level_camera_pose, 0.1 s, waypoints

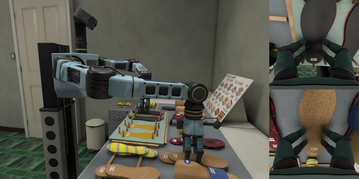R 197 324 537, 1 100 -1, -18 -1 -98, 41, tips 19 -28 130, 19 29 131, -19 26 130, -19 -27 130. L 66 315 1040, 0 100 0, -16 0 -99, 39, tips 18 28 131, 19 -27 131, -19 -27 131, -19 25 131. Base. Camera 366, 0 17 99, 100 0 0
R549581384501600499482499402041t500500500i500500500m500500500r500500500 L517579510500600500484500401039t500500500i500500500m500500500r500500500 B500500500

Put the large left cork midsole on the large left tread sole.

R550581384500600501483501401026t500522493i500468487m500469488r500531488 L517579510500600500484500401024t500497499i500507498m500506498r500495498
